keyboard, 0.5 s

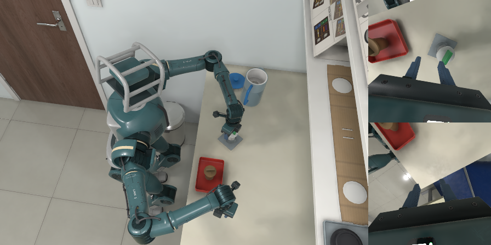R 137 1277 337, 1 100 1, 90 0 -44, 50. L 221 1398 757, 0 100 0, 60 0 80, 44. Base. Camera 1548, 0 86 51, 100 0 0

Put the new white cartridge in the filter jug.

L> d18 w31 e7
